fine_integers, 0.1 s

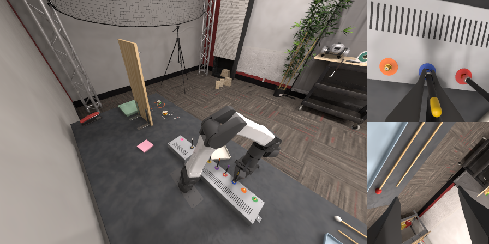R 363 -298 176, 74 4 -67, 37 81 46, 75. L 252 166 63, -31 -2 -95, -9 100 1, 8. Camera -112 70 656, 44 63 -64, 82 -57 0
36335,-29831,17610,7058,22260,3685,7500,25163,16644,6273,1253,-28281,69,786

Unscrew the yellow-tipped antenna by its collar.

36338,-29847,17614,7076,22249,3678,7500,25145,16711,6275,3840,-28123,499,0
